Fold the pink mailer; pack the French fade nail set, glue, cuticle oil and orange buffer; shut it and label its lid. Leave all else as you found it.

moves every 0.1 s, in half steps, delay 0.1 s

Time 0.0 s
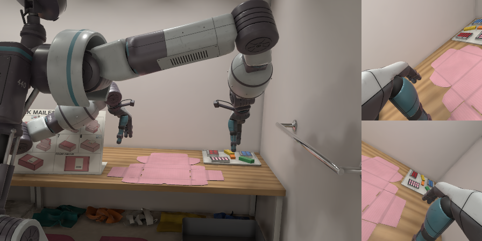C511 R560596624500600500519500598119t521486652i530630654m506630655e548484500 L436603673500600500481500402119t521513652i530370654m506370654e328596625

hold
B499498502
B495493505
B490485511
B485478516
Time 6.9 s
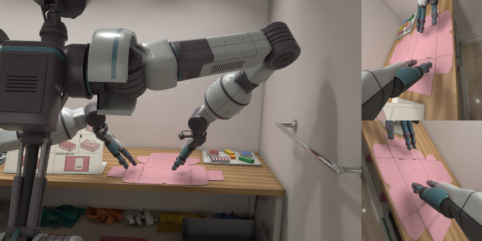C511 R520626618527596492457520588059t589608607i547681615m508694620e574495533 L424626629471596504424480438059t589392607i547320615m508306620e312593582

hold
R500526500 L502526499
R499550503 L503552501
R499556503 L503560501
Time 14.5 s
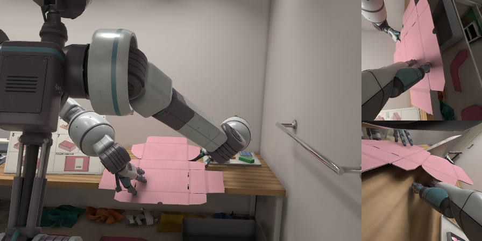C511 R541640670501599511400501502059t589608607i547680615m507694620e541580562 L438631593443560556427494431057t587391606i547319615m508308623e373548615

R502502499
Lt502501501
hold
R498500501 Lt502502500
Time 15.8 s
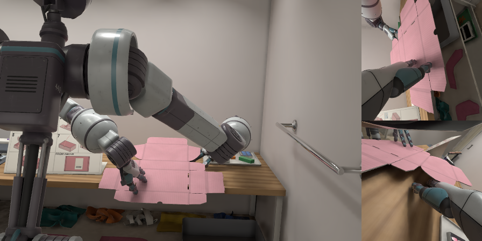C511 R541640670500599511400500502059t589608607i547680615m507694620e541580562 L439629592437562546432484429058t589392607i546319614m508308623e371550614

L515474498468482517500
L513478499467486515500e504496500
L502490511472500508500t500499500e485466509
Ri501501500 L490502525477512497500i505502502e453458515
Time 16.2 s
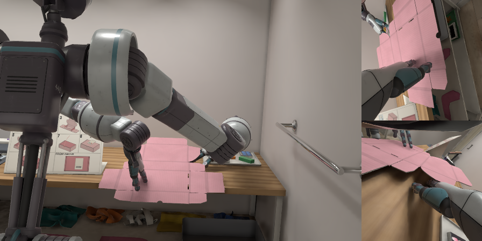C511 R541640670500599511400500502059t589608607i547680615m507694620e541581562 L442623591428565526440462429059t589393607i543318614m508308623e369551614

L479510531479520492500
L478514532478524490500t499500500i507501501
L480518533478522490500m500497496e410506499
L483522529478520490500i508502501e411514493
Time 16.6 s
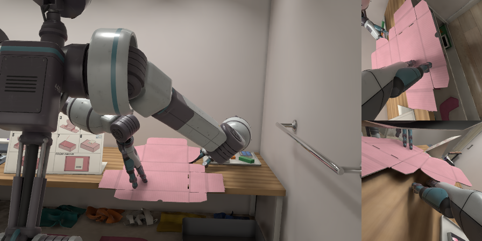C511 R541640670500599511400500502059t589608607i547681615m507694620e541580562 L439625597439574527427460444057t589392607i544319615m507308624e355544617

L484530524474514488500i508501500
Ri499500500 L485536518473510486500i509501499m502499497
L486544516471508487500i510501498
L488546514470508490500
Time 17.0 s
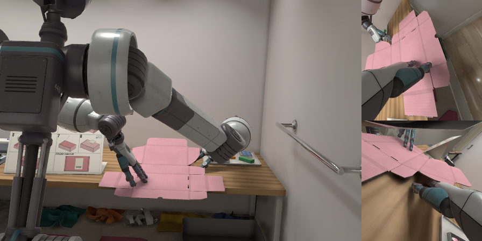C511 R541640670500599511400500502059t589608607i547680615m507694620e541581562 L437629601455587521416466457058t589392607i544320616m506306621e335548614

L489546513470506493500i511501498m503498496
L490546511473506498500i511501498
Ri500501499 L493538507i511501497m503498496
L497532502489504516500i510501497m503499496
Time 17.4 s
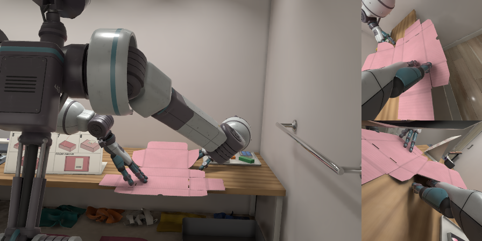C511 R540640670501599511400500502059t589608607i546680615m507694620e541581562 L436633603471595509410476465059t589392607i547320615m507306620e317553608

Li508501497m503499497
Li507500496m502499496
L501524497i506499495m502498495
R498500501500500507500i501500500 Li505499494m502498494
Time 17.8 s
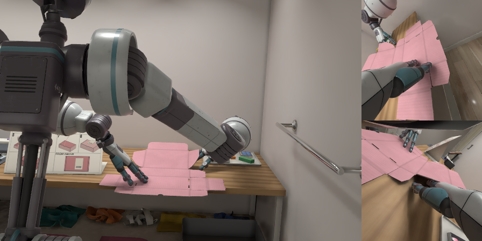C511 R541640670500599511400500502059t589608607i546681615m507694620e541581562 L436634603473596509409477465060t589392607i550319614m508305619e315554607

R497498499497498518500 Li505498494m502498494
R495488491495496526500 Li503500497m502500497
R491470482494494529500 Li502502501m502499498
R491448466496492521500i500501498 Li501503505m502502504
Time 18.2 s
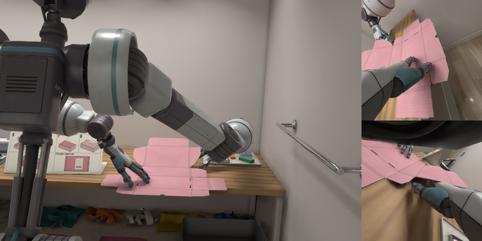C511 R539638668487599508401487500059t589608607i547680616m507694620e539580564 L436635603471595508410475466064t589392607i551315604m508300609e316554607

R493430455499490505500 Li501504507m501503506
R498424447504488491500i500502497 Li500505509m501505508
R497426445507488481500i501504494 Li499507511m501506509
R496434444509490476500i501505493 Li499507511m501506510
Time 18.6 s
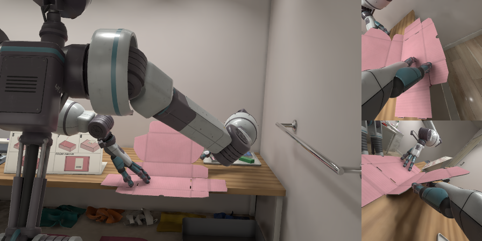C511 R538624658486599509401486492058t589608607i546678619m507694620e545580556 L436635603470595508409475466064t589392607i550315606m508300609e317553608

R495440442511490472500i501505492e555482422 Li499506510m501506511
R495452435511492477500i502505492e555478417 Li498507511m502507511
R497468422508496486500 Li498508512m502511516
R498494417503498493500t498502499i503504493 Li497509512m502512517
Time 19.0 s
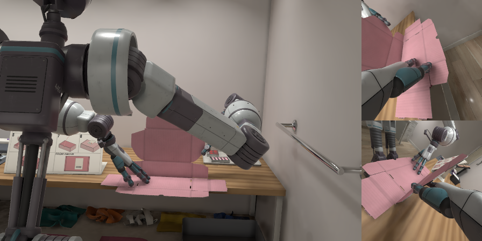C511 R538612645505598517401507487060t590607607i545679617m507694620e557577539 L437634603471595508409475467063t589392607i549316609m508301613e316553608

R498520417i504504492 Li497509512m502512517
R498550436 Li497509512m502513516
R499578468i505502494 Lm503512515
R502588499i505501495 Li498509511m503513516
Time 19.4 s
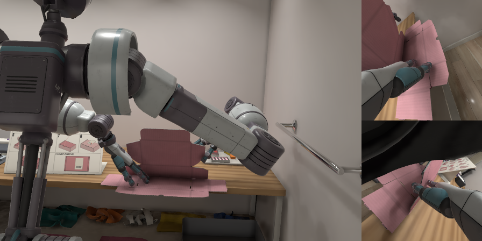C511 R537617629506598519401509487060t589608607i546682612m507694620e564576520 L437634603472596509409476467061t589392607i548318613m506304617e317553608

R502584515i504501496 Li498509511m504513516
R502558518i504501496
R500532512t500499500i504500497 Lm504514516
R500514504i504500498 Lm505514517
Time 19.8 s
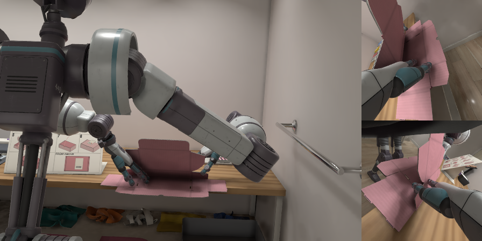C511 R537631632503598517401506487061t588609606i547685608m507694620e560582520 L438634603472596509408477467060t589392607i547319614m506304618e316553608

Ri503499499 Li497509511m505515517
Ri503499499
R507494507i503499499 Lm505515517
R516468518503500489500i503499499 Lm506515517
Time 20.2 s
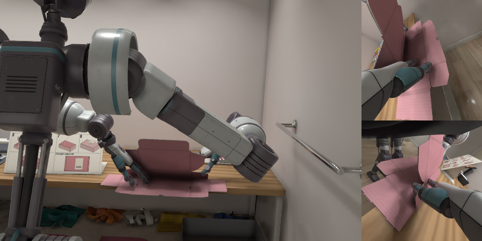C511 R537631632503599517401505487062t588608606i547685608m507694620e560582521 L438634603473596509408477467060t589392607i547319614m506305619e316554607

R531444523507506484500i504499499 Li497509511
R544432522509512480500i503500498 Lm506516518
R553438517508516479500i502501496
R559448516510518478500i501502495
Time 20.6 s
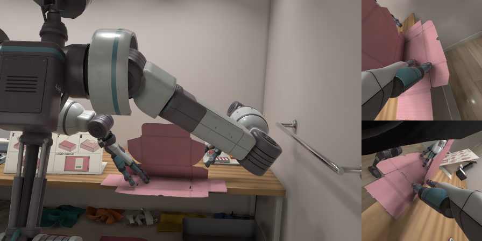C511 R545620636514597520401516494060t588608606i549682612m507694620e563577522 L438634603473596509408477467059t589392607i548320615m507305619e316553608

R567464513510520478500i501503494 Lm506516517
R579478506506522480500i500503493 Lm506516517
R581486502505522481500i500503493 Li496507509
R572492498504518484500i498500500
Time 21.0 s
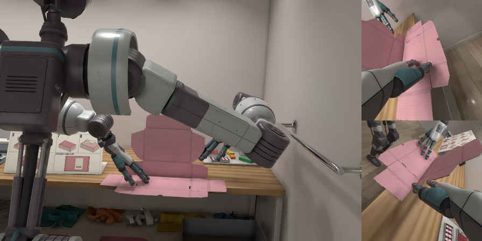C511 R561612637532592521405530510061t588608606i549683611m507694620e567570519 L438634603473596509408477467058t589392607i547321616m507306620e316553607

R549496500503512489500i498498503 Li496506508
R522500501i498498503
Li496506507m507515517
hold
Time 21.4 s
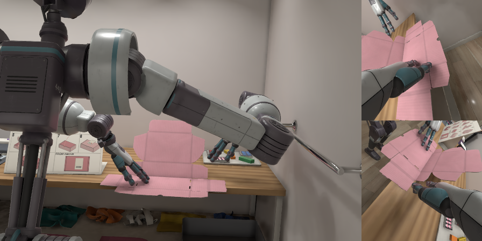C511 R570611637539590520408536518058t588608606i547678618m507694620e569566517 L438634603473596509408477467058t589392607i547321616m507306620e316553607

Li496505507
Li496505507
hold
R502502503 Li496505506
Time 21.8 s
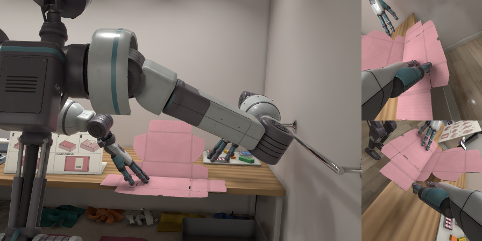C511 R570611637539590520408536518058t588608606i546678618m507694620e569566517 L437634603473596509408477467058t589392607i547321617m508306620e316553607

Li497503504m507516517
Li497502502m507516516
R499502503 Li497500501
Li497500500
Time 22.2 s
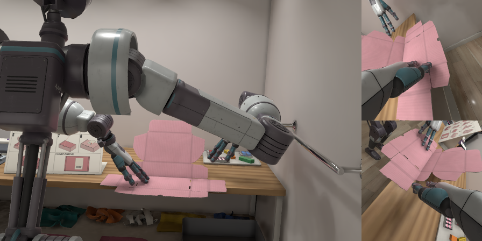C511 R570611637539590520408536518058t588608606i546678618m507694620e569566517 L438633603473596509408477467057t589392607i547322618m508307621e316553607

R496502498 Li497500500
R486496473501500497500 Li497501500m506515516
R471490445501500495500e516482438 Li497499498
R455486427500498493500e505508427 Li497498497
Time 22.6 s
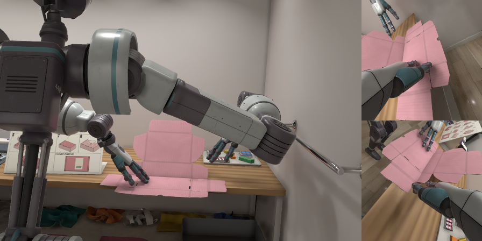C511 R568610633541589520409537518058t588608606i546678618m507694620e570565514 L437634603473596509408477468058t589392607i547321617m508306620e316553607

R444492424500498493500e496522432 Li497497495
R429510449498494501500 Li498497494m506515517
R417526483495490508500 Li498496493
R411540508496488512500 Li498496493
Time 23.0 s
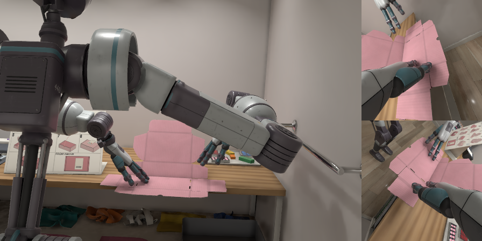C511 R555610620542588522409539515058t588608606i546678618m507694620e570568501 L437634603472596509409477467060t589392607i546319614m508305618e316554607

R413544518494486513500 Li499496493m506517519
R412544521495486515500 Li500496493
R412542521495486515500e466552537 Li501496492m504518520
R411546519495484515500 Li501499497
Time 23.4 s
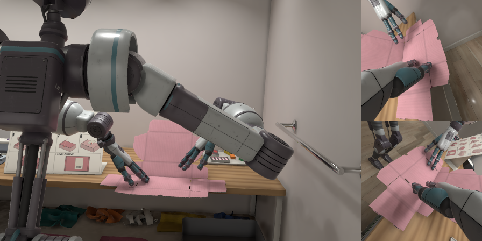C511 R535618623532592523405532505058t588608606i546678618m507694620e567575506 L437634603472596510409477467061t589392607i545317611m510304618e316553607

R418548520497486514500 Li502502502m504519520
R443560514499490510500 Li501503503m503519521
R469568507499494505500 Li501501502
R488566503499498503500
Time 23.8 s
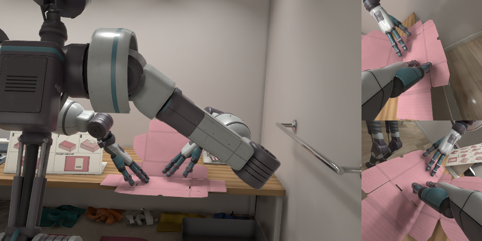C511 R520630626523595523403524496058t588608606i546678618m507694620e559585513 L437634603472596510409477467059t589392607i546319615m510306620e316553607

R497554502 Li502500500m502518520
R500544500i500502497
Rm501499501 Li502501501m503519520
Ri503500498 Li501502501
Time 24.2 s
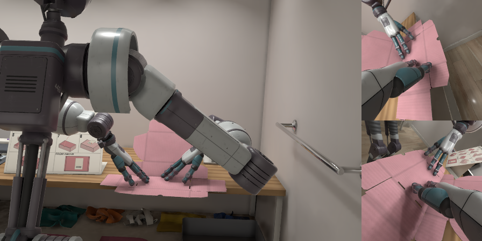C511 R520636626515596523401516494060t588608606i545681615m506695619e557588512 L437634603472596510409477466059t589392607i547319614m508306620e316553607

Rm502498502 Lm503519519
R493520504i503499499m502498503 L487526501490498522500i501500499
R478520521502494480500i503499499m502498503 L476526498490490522500i501499497m503518518
R464520536502488480500i503499499 L468528498490486522500i501498496
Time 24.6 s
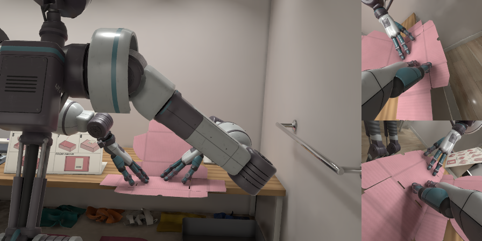C511 R519636627513597522401515494061t588608606i546681614m508695619e556589513 L437633603473596510409477466058t589392607i547320616m508307621e316553607

R470520532i502499499m501498504 L472528501490488522500i501498495
R487520517503500482500i500500499 Li501497494m502517518
Ri498500498 Li501496493
Ri497501498m499496505 Li500496492
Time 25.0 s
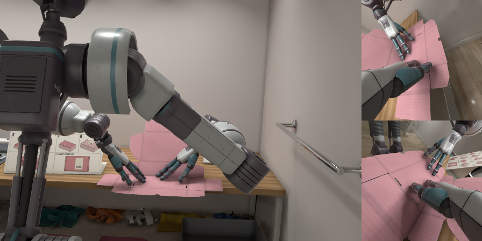C511 R514636632511597523402515487061t588608606i551681613m510695619e554591519 L434634602472596508410477462059t589392607i548320615m510306620e313554606

Ri497501497 L489520505i500496492
Ri497501496m499496505 L487488506i500496492m500518520e534466526
Ri496502496 L482454509490498522500i499499497e527444528
Ri497500498m499496505 L459436518496502524500i499501502e506430522
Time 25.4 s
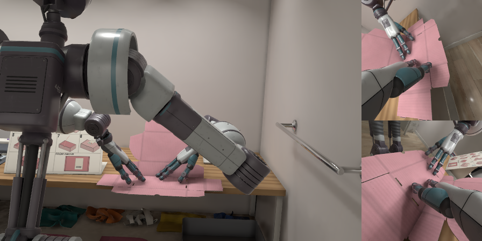C511 R514636632511596524402515487061t588608606i548683610m509695619e554591519 L433631602469595507411474462056t589392607i548317611m510313629e314552607

Ri498500501 L439432528502506522500i499502503m499504504e481424511
Rt499501500i500498505m497495506 L425438539505508523500m499488487e466424502
Rt500501500m496495506 L425444550505508520500m499484483e462430495
R501518502500504481500t501500501i501497505m496495506 L438460575503504517500m499487485e474442495
